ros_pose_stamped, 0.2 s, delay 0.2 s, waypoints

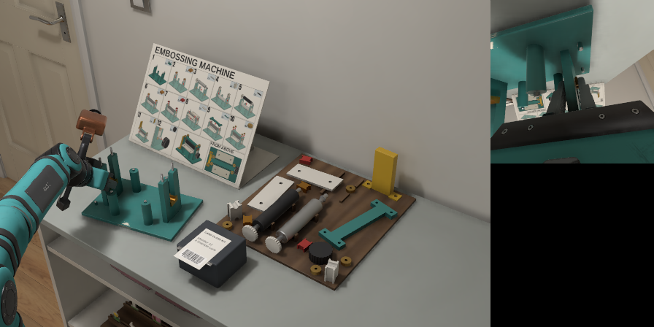R 566 93 70, 69 -10 -71, 14 99 0, 22. Base. Camera -660 -690 1117, 77 26 -58, 29 -96 -3
pose: {position: {x: 0.5660, y: 0.0927, z: 0.0701}, orientation: {x: 0.062, y: 0.924, z: -0.027, w: 0.377}}
gripper: {position: 0.0219}
base: {forward: 0.0000, left: 0.0000, turn_left: 0.000}

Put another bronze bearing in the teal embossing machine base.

pose: {position: {x: 0.5662, y: 0.0922, z: 0.0684}, orientation: {x: 0.059, y: 0.925, z: -0.026, w: 0.375}}
gripper: {position: 0.0439}
base: {forward: 0.0006, left: 0.0003, turn_left: 0.000}
